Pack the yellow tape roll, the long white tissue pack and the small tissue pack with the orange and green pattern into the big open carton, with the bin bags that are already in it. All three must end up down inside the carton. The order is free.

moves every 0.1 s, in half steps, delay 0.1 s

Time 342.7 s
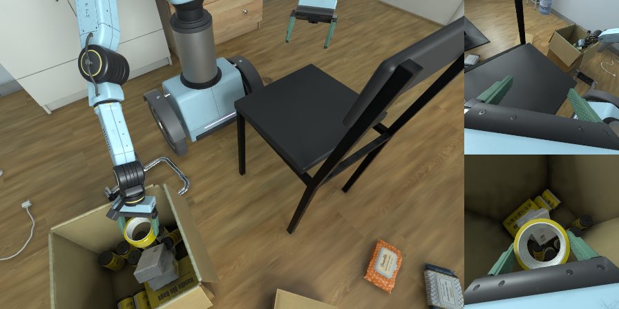C555 R419689307494588452400496506093e411594390 L555606428471561426407500536110e589530528

hold
R500500500500500500511
R500500500
hold
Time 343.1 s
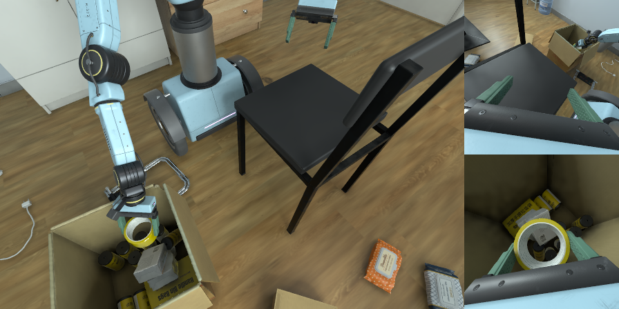C555 R420689307494588452400496506094e411594390 L555606428471561426407500536110e589530528

hold
hold
hold
R500482500
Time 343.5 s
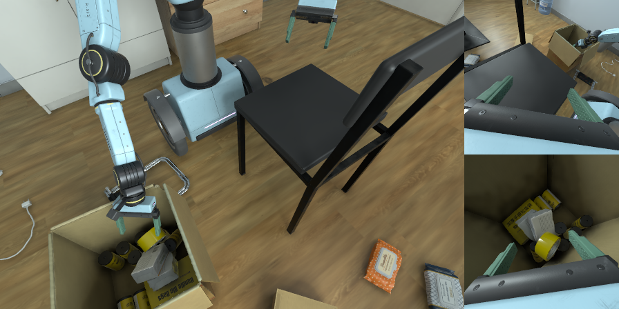C555 R420689307494588452400496506104e412594390 L555606428471561426407500536110e589530528

R502462500
R498438502
R502418504
R502406506
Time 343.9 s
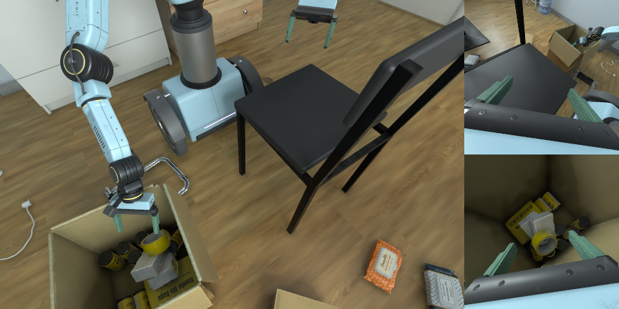C555 R420684307494588452400496506104e397592390 L555606428471561426407500536110e589530528

R505404508502500500506
R509406513500498498500e437454493
R514412525498494498500
R521420539494490498500
